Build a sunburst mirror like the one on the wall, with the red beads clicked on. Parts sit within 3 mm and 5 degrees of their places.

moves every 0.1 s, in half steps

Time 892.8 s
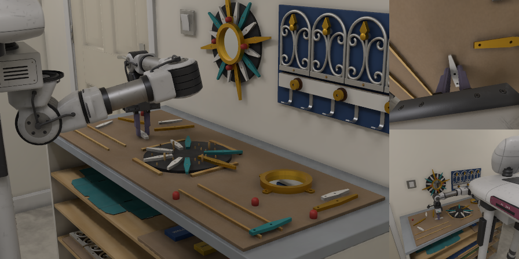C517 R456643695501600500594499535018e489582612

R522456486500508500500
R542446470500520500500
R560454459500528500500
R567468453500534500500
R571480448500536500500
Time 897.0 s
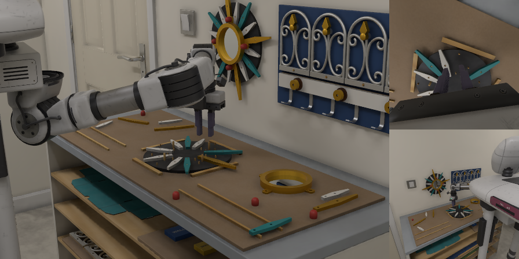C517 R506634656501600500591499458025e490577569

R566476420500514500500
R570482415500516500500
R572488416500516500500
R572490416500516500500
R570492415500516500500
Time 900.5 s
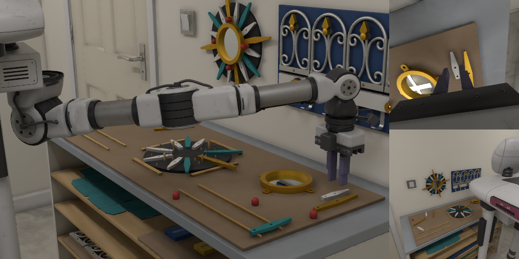C517 R579637566500600500552500415025e489587559

R500518500500500500503
R498534499
R498540499
R498532499
R500518500
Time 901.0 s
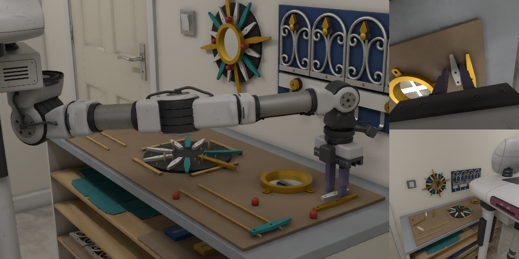C517 R578645566500600500552500415028e489590557

hold
R500500500
R500500500498502499472
hold
R500500500500500500500
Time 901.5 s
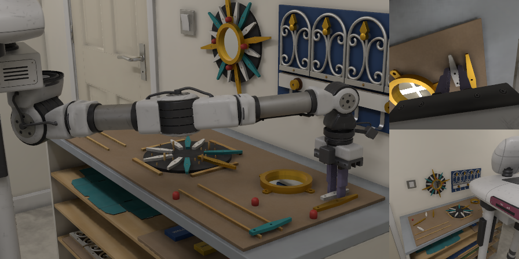C517 R578645566500600499551499414018e489591557

hold
R500498500
R497484501
R494468504500502500500
R476456515501514498500
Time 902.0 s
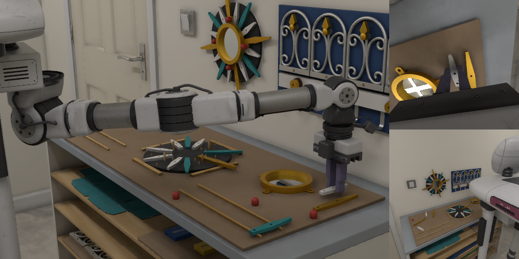C517 R577641567500600500550500414018e488589556

R456454531500526500500
R442460538500534500500
R438470542501538503500
R436480542501540503500
R436486542501540503500
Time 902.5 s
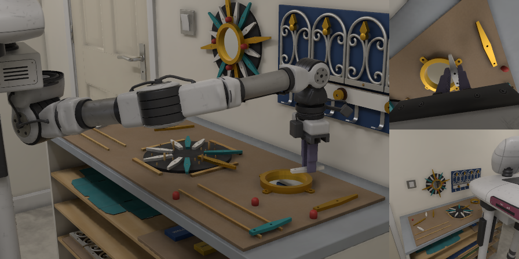C517 R562632577501600500520499402018e481581543

R438488542502540501500
R440490541502538501500
R440492541501538503500e480490476
R440492541499540502500
R438494540499540502500
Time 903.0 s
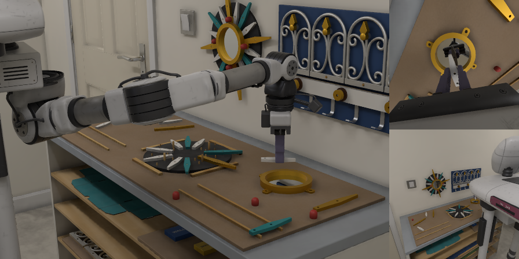C517 R547630588501600500484500401018e475577535

R438496540500538500500
R441498539502538501500
R441498539502540501500
R440500541501540503500
R440500541499540502500
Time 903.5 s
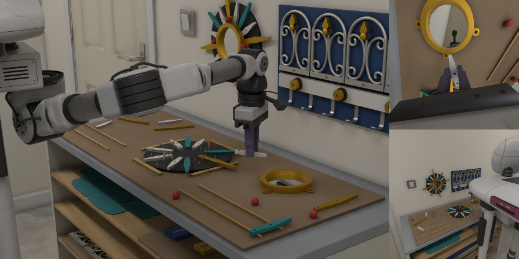C517 R531630599501600500451500413018e471572532

R440502541499538502500
R438502540500538500500e494486499
R439504539500540500500e500508496
R440506541500540500500e505514498
R440508541501538503500e505502504
